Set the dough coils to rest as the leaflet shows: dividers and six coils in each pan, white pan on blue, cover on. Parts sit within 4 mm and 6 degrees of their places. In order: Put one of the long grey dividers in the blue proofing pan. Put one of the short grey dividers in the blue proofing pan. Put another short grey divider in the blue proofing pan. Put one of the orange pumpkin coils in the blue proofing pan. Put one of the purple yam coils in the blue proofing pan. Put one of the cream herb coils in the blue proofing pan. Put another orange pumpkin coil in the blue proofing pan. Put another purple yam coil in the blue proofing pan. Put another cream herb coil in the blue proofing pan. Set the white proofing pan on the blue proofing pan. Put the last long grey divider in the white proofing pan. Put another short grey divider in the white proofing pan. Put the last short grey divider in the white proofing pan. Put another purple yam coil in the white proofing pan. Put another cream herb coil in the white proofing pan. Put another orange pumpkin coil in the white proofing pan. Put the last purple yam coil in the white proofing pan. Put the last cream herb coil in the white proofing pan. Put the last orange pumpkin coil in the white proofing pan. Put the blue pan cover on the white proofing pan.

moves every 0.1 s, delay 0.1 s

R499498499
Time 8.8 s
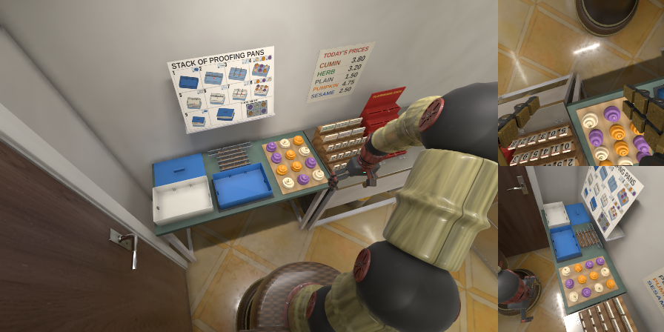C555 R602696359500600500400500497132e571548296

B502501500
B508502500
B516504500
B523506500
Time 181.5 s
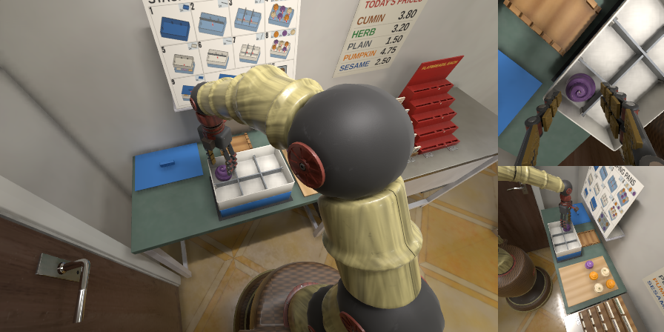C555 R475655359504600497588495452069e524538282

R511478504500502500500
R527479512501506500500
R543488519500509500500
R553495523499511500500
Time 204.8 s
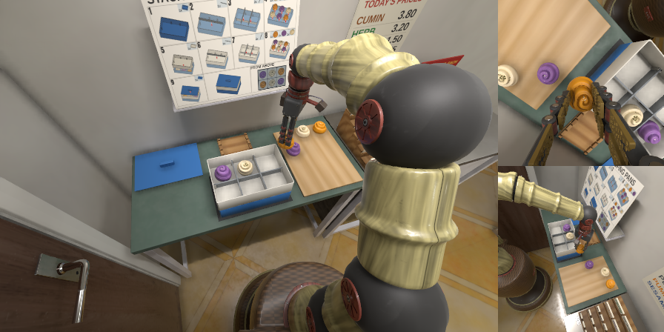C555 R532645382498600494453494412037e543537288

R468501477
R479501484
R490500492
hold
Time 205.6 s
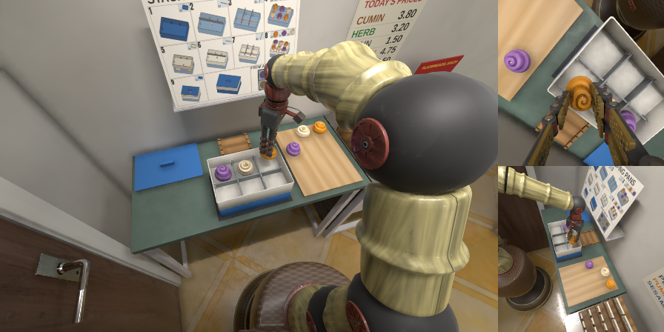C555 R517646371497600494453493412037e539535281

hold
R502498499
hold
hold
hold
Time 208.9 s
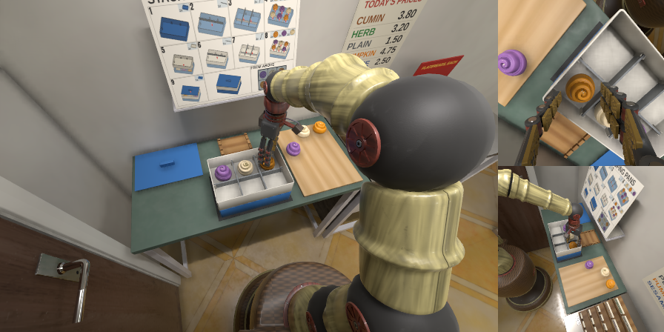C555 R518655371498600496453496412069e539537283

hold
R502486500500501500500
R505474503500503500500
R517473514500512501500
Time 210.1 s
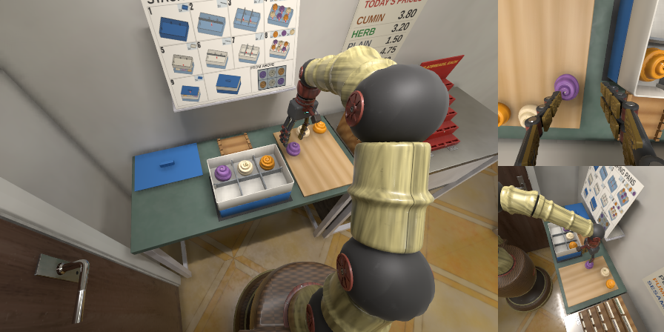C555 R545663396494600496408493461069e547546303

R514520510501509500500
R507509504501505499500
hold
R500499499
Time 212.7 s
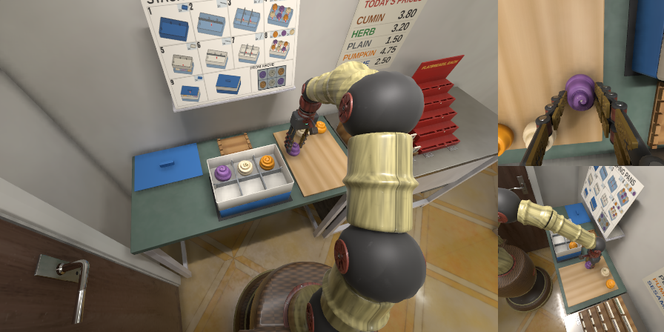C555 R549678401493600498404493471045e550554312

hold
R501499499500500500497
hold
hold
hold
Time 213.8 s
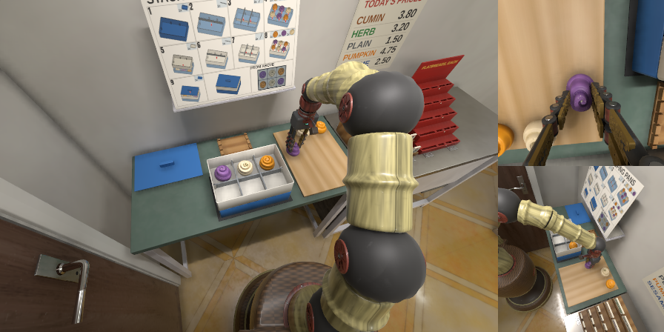C555 R549678401493600498404493472036e550554312

R499462497500501500500
R498458493500502500500
R494455485500506500500
R489454477500510500500
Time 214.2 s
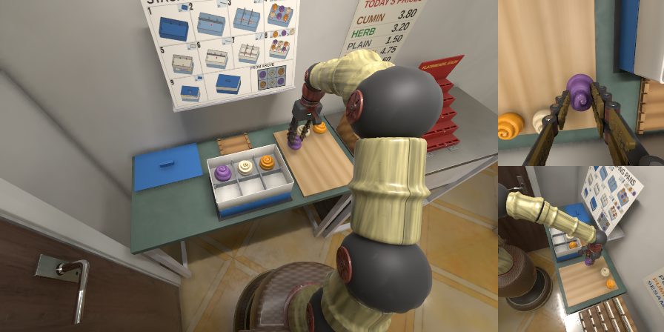C555 R548663399493600499404493474036e549548306

R484456468499514500500
R481462461499517500500
R478475455499519500500
R476487451499521500500
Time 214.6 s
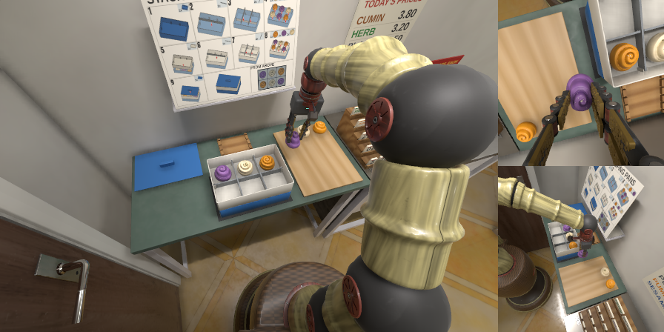C555 R541646385494600500400494496036e547538289

R475496448499523501500
R475500448499523501500
R476501450499521501500
R479501455499519501500
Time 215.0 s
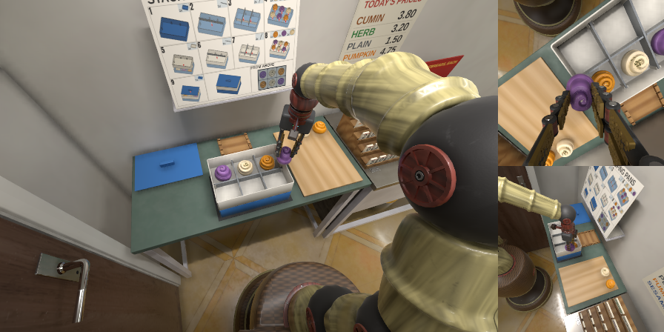C555 R530645363494600502404494528036e545532269

R484500465499515501500
R489499476499511501500
R495499488
R499499496
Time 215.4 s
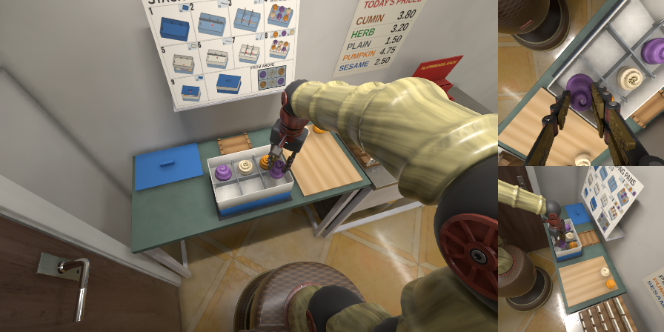C555 R524646351494600504412493547036e545530256

hold
hold
hold
hold
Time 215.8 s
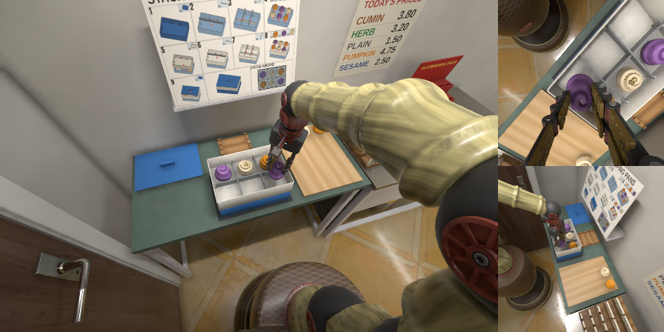C555 R524646350494600503412493547036e545530256

hold
hold
R502509500500501499500
R503521500
R502530499500500499500
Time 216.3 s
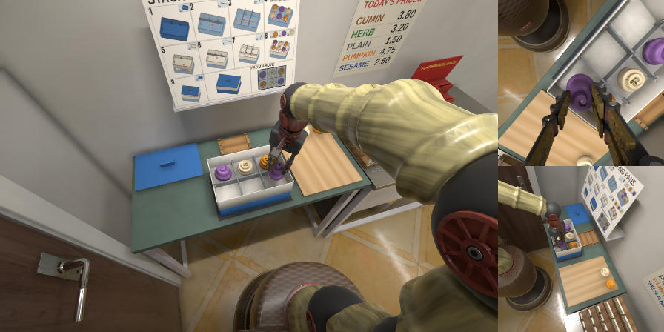C555 R524649351495600503412494548036e545530257

R501531499500500499500
R501526499
R501518499500500500533
R501508499
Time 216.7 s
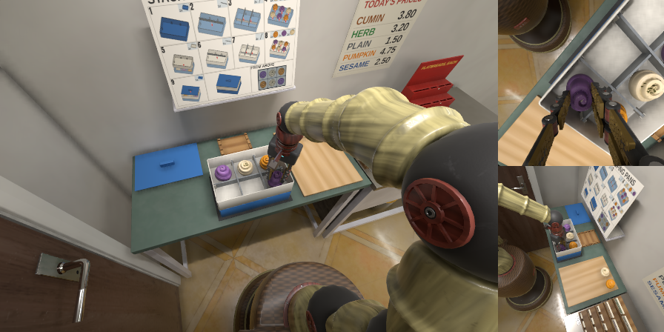C555 R524661350496600502412496548036e543532264

hold
hold
hold
hold
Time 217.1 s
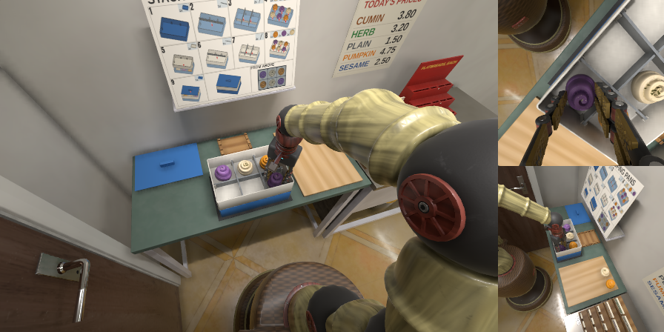C555 R524663350496600502412495548052e543533265

hold
hold
hold
R501496499
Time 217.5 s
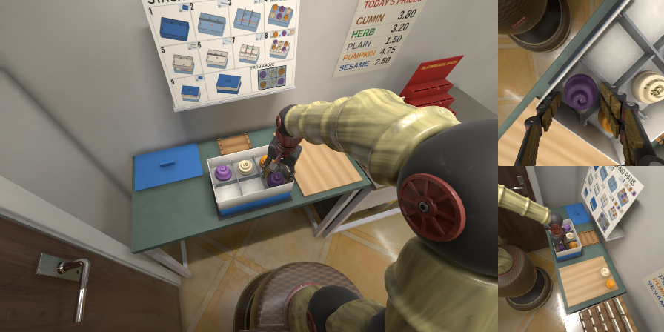C555 R524663350496600502412495548069e543533265

R501492499
R501488499
R501486499
R501485499
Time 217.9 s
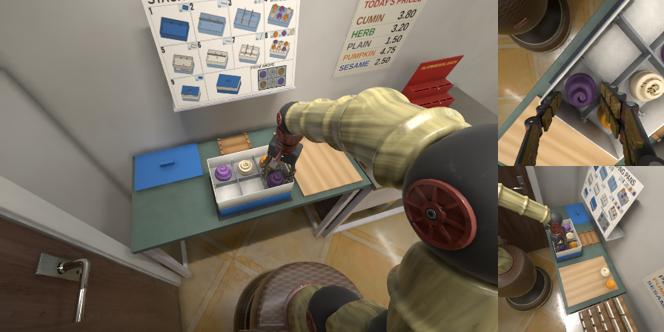C555 R524660350496600502412495548069e543532263

R501485499
R501490499
hold
R501499500
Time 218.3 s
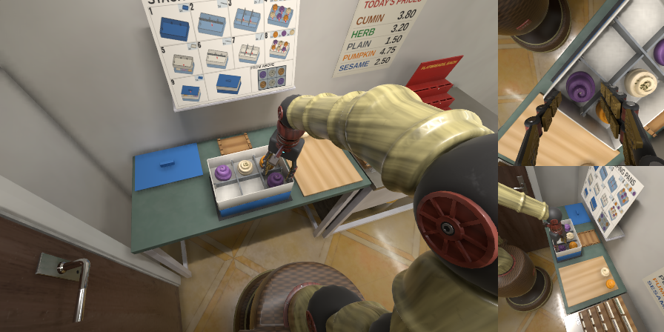C555 R524655350496600502412495548069e544532261

hold
R501497500
R503488502
R506479508
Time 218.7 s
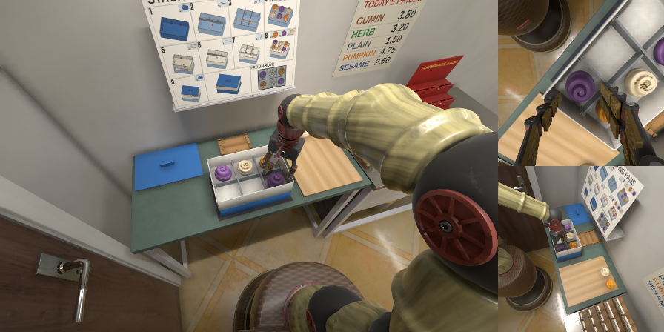C555 R524655351496600502412495548069e544532261

R514480524
R522489540
R527498550500500500500
R528504551
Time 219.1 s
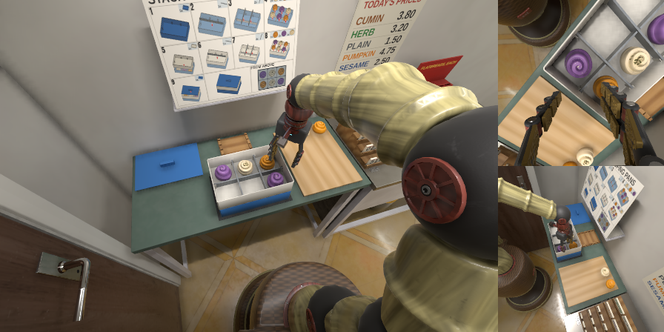C555 R531649364495600502412495548069e544532267

R528508550
R527511549
R527515549
R527518549502500500500
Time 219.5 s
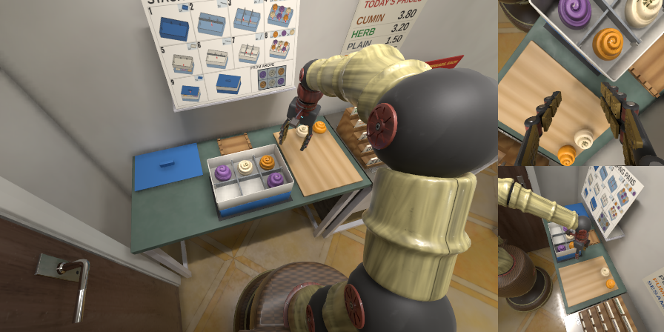C555 R542653385495600501412495548069e546537287

R527519549
R527518549
R526519549
R526519548501500501500
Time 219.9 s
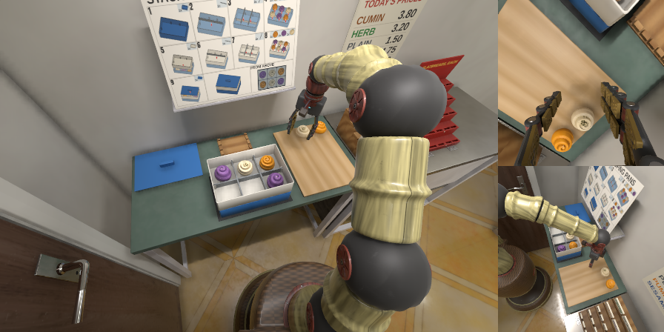C555 R553662406495600502412495548069e550548306

R524518546
R523516542502500500500
R517511532
R511507521
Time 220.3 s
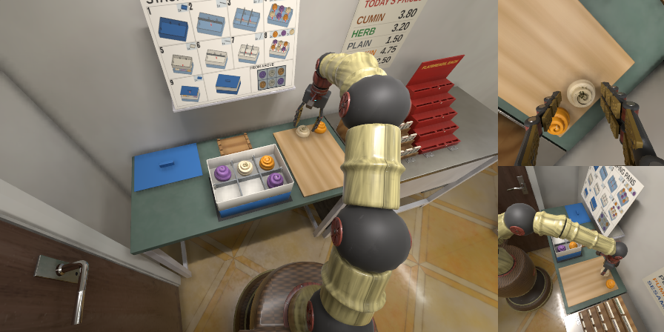C555 R563670425494600501412494548069e555563323

R505502510
hold
hold
hold
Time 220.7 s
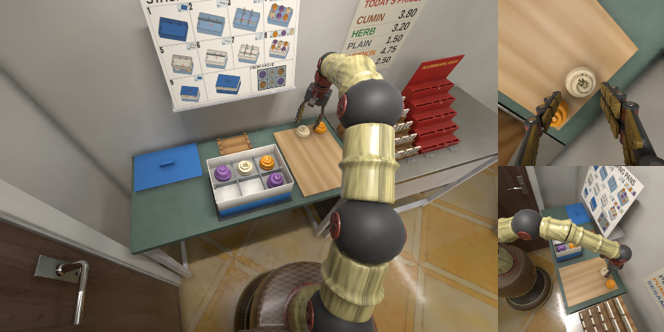C555 R565671429494600503412493547069e557567328

hold
hold
R497505495
R494511491
R494515493
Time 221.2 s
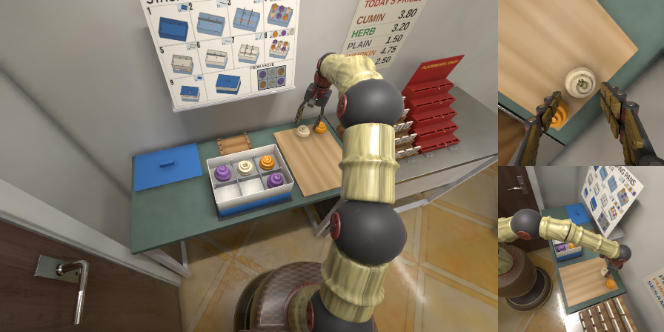C555 R565672429494600503412493547069e557567328

R497515497
R500510499
hold
hold
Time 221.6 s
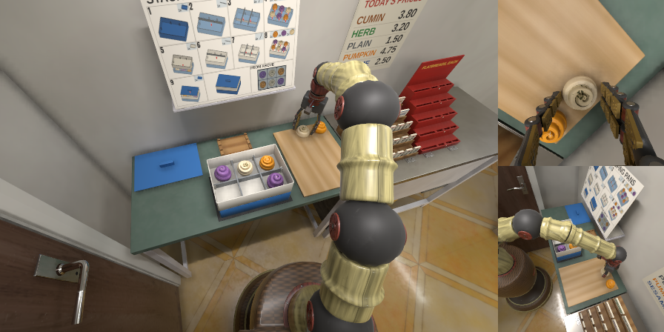C555 R563679427494600503412494547069e556568328

R500498498501500500466
R500499499
hold
hold
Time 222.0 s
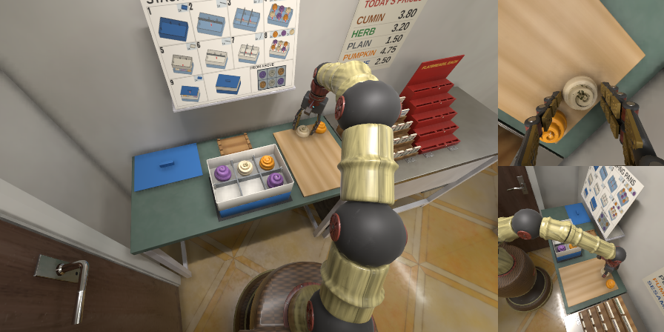C555 R563679427494600504412493547069e556568328

hold
hold
hold
hold
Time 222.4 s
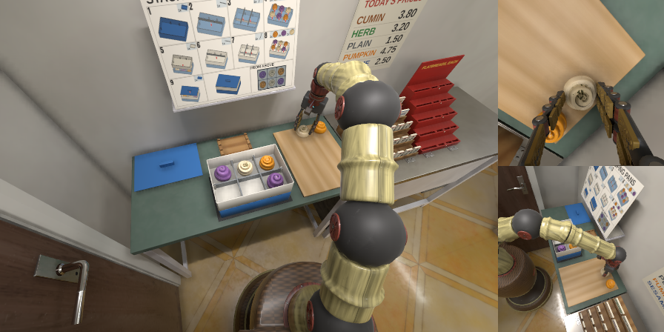C555 R563679427494600503412493547051e556568328

hold
hold
hold
hold
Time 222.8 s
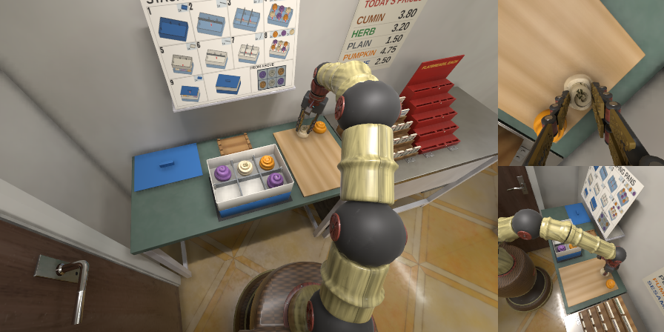C555 R563679427494600504412493547037e556568328

hold
hold
hold
hold
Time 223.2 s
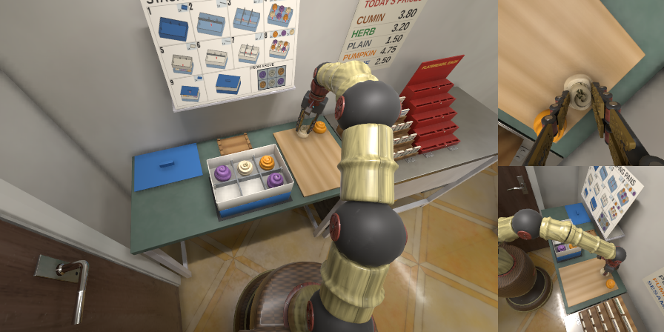C555 R563679427494600504412493547037e556568328

hold
hold
hold
R500496499
R500486499
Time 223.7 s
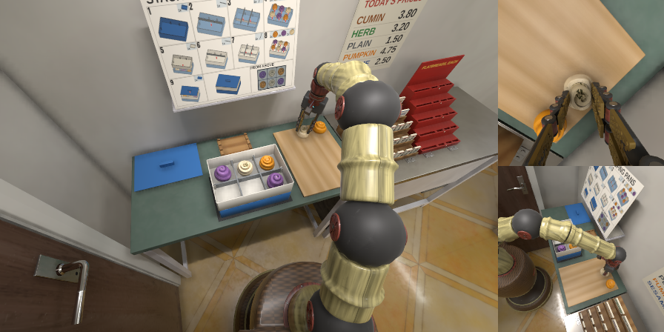C555 R563679427494600504412493547037e556568328

R500474498
R498463495
R494458488
R485461475
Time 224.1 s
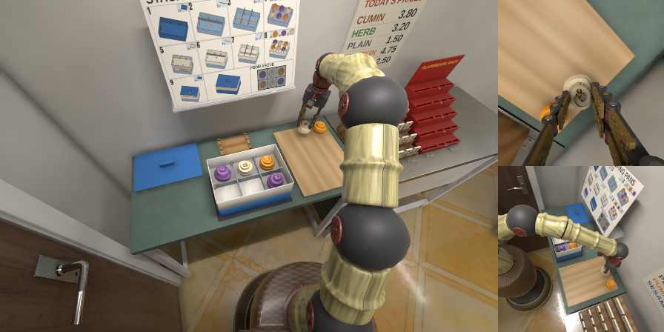C555 R563668426494600504412493547037e556564325

R477469462
R472474455499499500500
R471475452
R471477451
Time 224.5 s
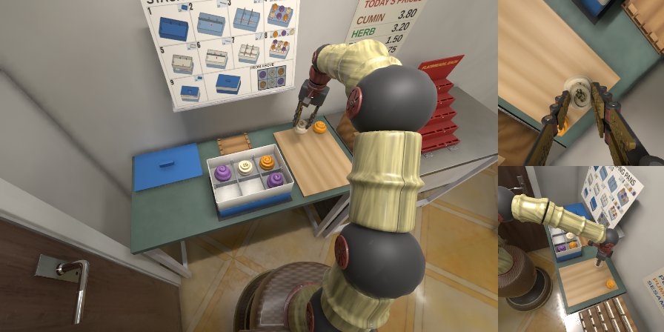C555 R553655410494600504412493547037e551551311

R470477452
R470479451499499501500
R468482451
R465489452
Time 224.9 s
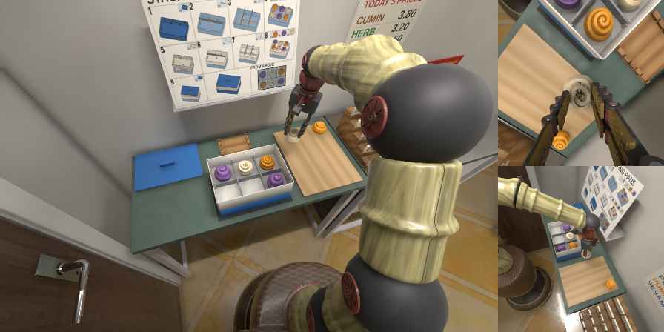C555 R540646390494600504411493546037e546539291

R463495453
R463499453498499501500
R462500453
R462500453
